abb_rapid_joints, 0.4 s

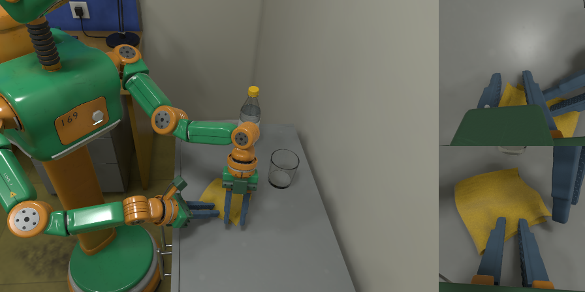R joints 53 13 -71 75 -107 34 -25, 443 128 18, 29 79 -54, 94 -34 1, 16. L joints 68 -13 38 50 -22 -101 -67, 514 131 44, 18 -29 -94, -80 -61 3, 28. Torso joints 726. Camera 761 -264 738, -45 57 -69, 76 65 5
T_ROB_R: MoveAbsJ [53.4,13.1,-71.3,75.5,-106.6,33.7,-24.6], vmax, fine, tool0;
T_ROB_R: g_MoveTo 16.0;
T_ROB_L: MoveAbsJ [68.0,-13.3,38.5,50.0,-22.5,-100.6,-67.0], vmax, fine, tool0;
T_ROB_L: g_MoveTo 28.4;
Set_torso [725.7];

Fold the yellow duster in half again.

T_ROB_R: MoveAbsJ [53.4,12.9,-71.4,75.1,-106.5,33.8,-24.8], vmax, fine, tool0;
T_ROB_R: g_MoveTo 16.2;
T_ROB_L: MoveAbsJ [66.8,-11.0,38.2,47.6,-19.9,-100.7,-75.0], vmax, fine, tool0;
T_ROB_L: g_MoveTo 10.9;
